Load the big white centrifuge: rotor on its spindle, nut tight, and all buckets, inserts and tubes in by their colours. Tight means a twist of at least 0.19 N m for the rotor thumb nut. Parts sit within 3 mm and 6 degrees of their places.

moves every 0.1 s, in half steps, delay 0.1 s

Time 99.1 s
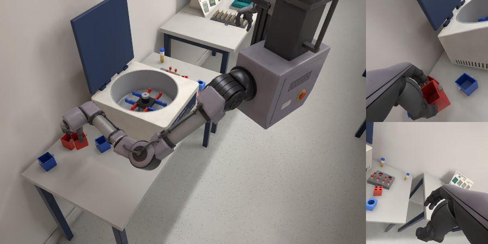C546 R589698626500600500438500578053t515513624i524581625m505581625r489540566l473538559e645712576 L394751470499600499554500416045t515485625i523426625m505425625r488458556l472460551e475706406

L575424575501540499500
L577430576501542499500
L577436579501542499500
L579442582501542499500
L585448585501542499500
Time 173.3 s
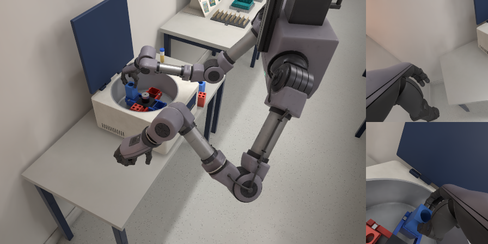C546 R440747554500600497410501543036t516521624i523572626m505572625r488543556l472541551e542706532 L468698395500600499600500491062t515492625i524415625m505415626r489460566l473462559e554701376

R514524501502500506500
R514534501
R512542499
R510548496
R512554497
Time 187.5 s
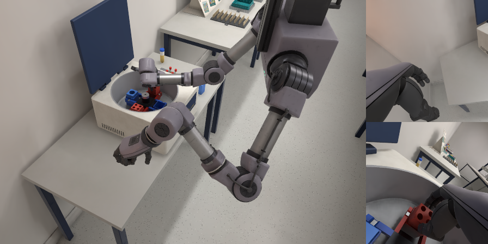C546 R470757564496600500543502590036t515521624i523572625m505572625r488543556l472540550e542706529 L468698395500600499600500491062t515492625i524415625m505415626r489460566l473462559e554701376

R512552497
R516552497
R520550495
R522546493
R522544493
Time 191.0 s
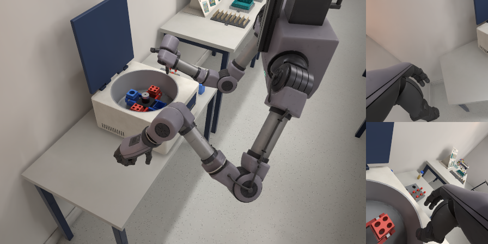C546 R492730571497600496510504599055t515512624i524582625m505581625r489540566l473537559e560718528 L468698395500600499600500491062t515492625i524415625m505415626r489460566l473462559e554701376

R613508524504474496500
R603514521504478496500
R587516520504482496500
R565514515504486498500
R546512510502492500500
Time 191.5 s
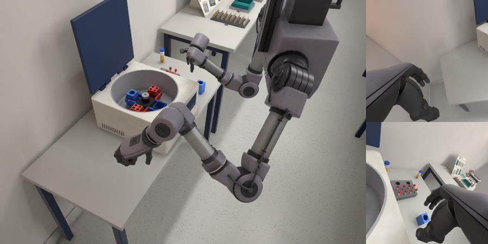C546 R522732578500600499485501599055t515512624i524582625m505581625r489540566l473537559e593727532 L468698395500600499600500491062t515492625i524415625m505415626r489460566l473462559e554701376

R522508505500496500500
R506502502
hold
hold
B500499501
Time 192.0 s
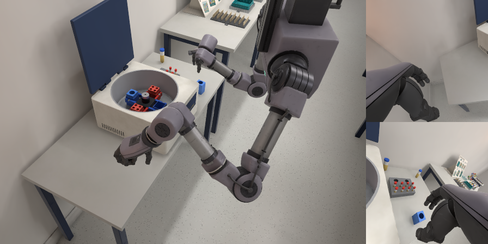C546 R526733579500600499482501598055t515512624i524582625m505581625r489540566l473537559e597727534 L468698395500600499600500491062t515492625i524415625m505415626r489460566l473462559e554701376

B498493508
B495481522
R502500504 B493467537
B491456549
B489447559
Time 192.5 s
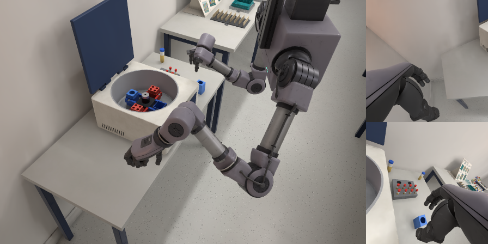C546 R521733583500600500472500596055t515512624i524582625m505581625r489540566l473537559e596727545 L482698394500600499600500501062t515492625i524415625m505415626r489460566l473462559e569701384

B488442565
B488442566
B489445563
B490450556
B492458548
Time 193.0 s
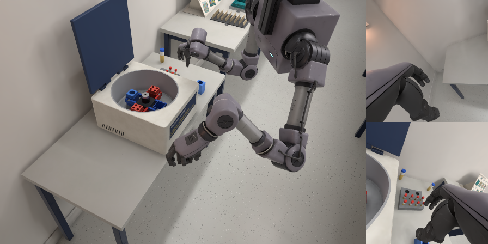C546 R506733592500600500450500587055t515512624i524582625m505581625r489540566l473537559e588727572 L513698398500600499597500525062t515492625i524415625m505415626r489460566l473462559e601700409

B494469535
B496483519
hold
hold
hold
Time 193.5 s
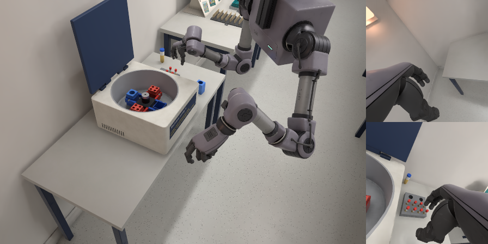C546 R501733594500600499444501583055t515512624i524582625m505581625r489540566l473537559e584727580 L522698401500600499595500532062t515492625i524415625m505415626r489460566l473462559e609701418

hold
hold
hold
hold
E494504
E477516
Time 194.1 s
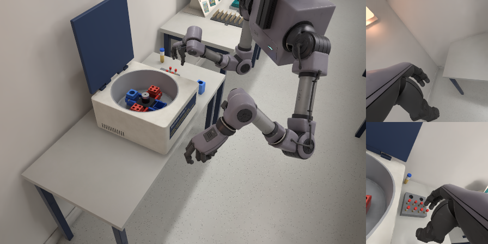C546 R502733593500600499444501583055t515512624i524582625m505581625r489540566l473537559e585727580 L522698401500600499595500532062t515492625i524415625m505415626r489460566l473462559e608701418

E457529
E450533
E463524
hold
hold
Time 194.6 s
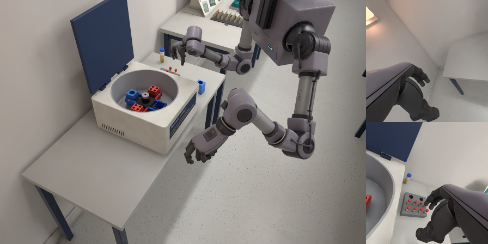C546 R502733593500600499444501583055t515512624i524582625m505581625r489540566l473537559e585727580 L522698401500600499595500532062t515492625i524415625m505415626r489460566l473462559e608701418

hold
hold
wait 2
R515510506500498500500t500499500i500502500m500502500
R532522510500494500500t500495500i500505500m500506500
R551536517500486500500
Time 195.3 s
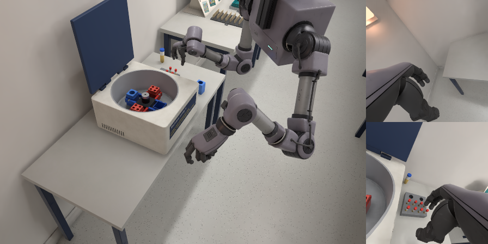C546 R503734594500600499444501583055t515512624i524582625m505582625r489540566l473537559e586727580 L522698401500600499595500532062t515492625i524415625m505415626r489460566l473462559e608701418

R566550523500482500500i500504500
R577562528500476500500
R585572530500472500500
R583580530500470500500
R576582526500472502500
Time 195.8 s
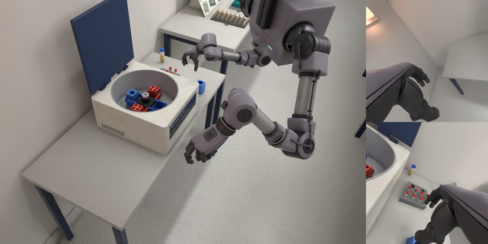C546 R521749600501600500429501570065t515507624i524587625m505587625r489540566l473537559e617720594 L522698401500600499595500532062t515492625i524415625m505415626r489460566l473462559e608701418

R560584522500476502500
R544582515500480502500
R523566508500488500500
R508546502500496500500
R500524500
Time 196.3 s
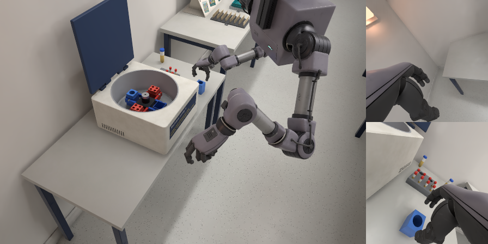C546 R536770605500600500416500554065t515507624i524587625m505587625r489540566l473537559e635706608 L522698401500600499595500532062t515492625i524415625m505415626r489460566l473462559e608701418

R498508500
hold
hold
R500500500
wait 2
R500512500t500505500i500496500m500497500
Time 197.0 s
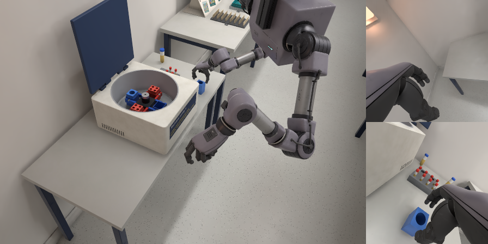C546 R536773605500600500416500554065t515507624i524587625m505587625r489540566l473537559e634706608 L522698401500600499595500532062t515492625i524415625m505415626r489460566l473462559e608701418

R500524500500498500500t500506500i499494500m500495500
R500530500t500506500
R500526500t500505500i499495500m500495500
R500514500t500504500i500495500m500495500
Rt500504500i500495500m500495500
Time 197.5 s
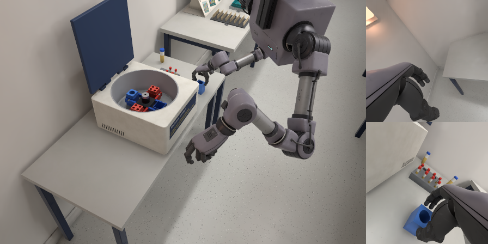C546 R536780605500600500416500554052t515514624i524580625m505581625r489540566l473537559e633708607 L522698401500600499595500532062t515492625i524415625m505415626r489460566l473462559e608701418

R500500500t500504500i500495500m500495500
Ri500495500m500495500
Rt500499500i500501500m500495500
Rt501517497i499492499m500493498r500500499l500500499
Rt503536490i499484496m500486495r500500497l500500498
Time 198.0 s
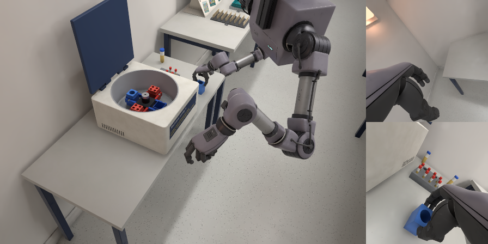C546 R535780605500600500416500554046t515515624i523577625m505575625r489540566l473537559e633708607 L522698401500600499595500532062t515492625i524415625m505415626r489460566l473462559e608701418

Rt505549481i498476494m500479492l500500497
R500496500r500500497
R500482500500498500500t507548480i498474493m500476491r500500497l500500498
R499462498500496500500l500500498
R495438495500488500500r500500497l500500498
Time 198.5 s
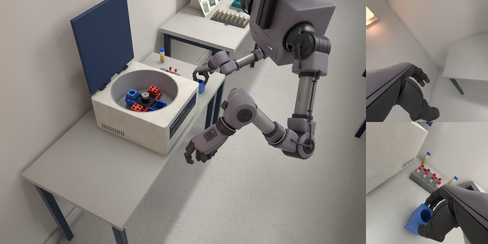C546 R536777605500600500415500553042t513519624i523575625m505576625r489540561l473537556e634707608 L522698401500600499595500532062t515492625i524415625m505415626r489460566l473462559e608701418

R488416489500480500500
R479404478500472500500r500501497l500501498
R468394463502466500500
R458406454511470505500
R453422451519478505500r500501499l500501498
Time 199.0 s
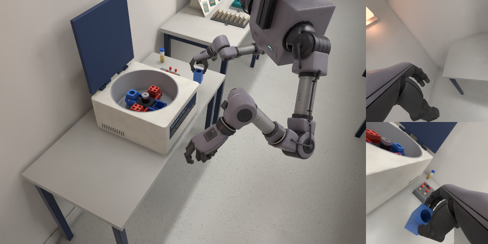C546 R530752599499600502405498531042t513518624i523575625m505575625r488541557l473538553e634706609 L522698401500600499595500532062t515492625i524415625m505415626r489460566l473462559e608701418

R453444457517484490500
R454454463511484474500
R448448460504476468500t508547480r500501499l500501499
R446438445500466469500
R441432433494454482500
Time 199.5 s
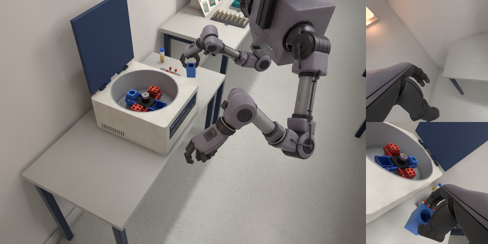C546 R517736587513598513401512511042t514518624i523575625m505575625r488542556l472540551e609723582 L522698401500600499595500532062t515492625i524415625m505415626r489460566l473462559e608701418

R435432425489448495500
R433436423484444506500
R433442417481442516500
R440452412479440517500
R446464406480440513500
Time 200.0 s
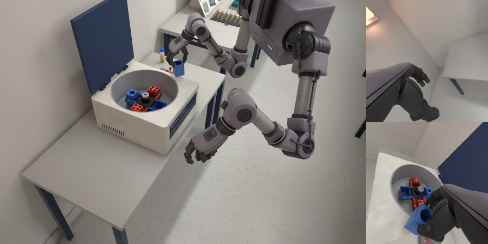C546 R498718562503600505411505454042t515518624i523575625m505575625r488542556l472540551e572725569 L522698401500600499595500532062t515492625i524415625m505415626r489460566l473462559e608701418

R436488405486444507500
R425516404492448500500
R433552417496454499500
R447580435500460502500
R466600456502466500500
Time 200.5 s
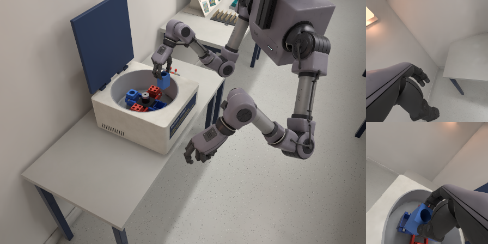C546 R482723540501600499439500421042t515518624i523575625m505575625r488542556l472540551e559721565 L522698401500600499595500532062t515492625i524415625m505415626r489460566l473462559e608701418

R481600477500474500500
R492584492500482502500
R498560500500490502500
R500534500
hold
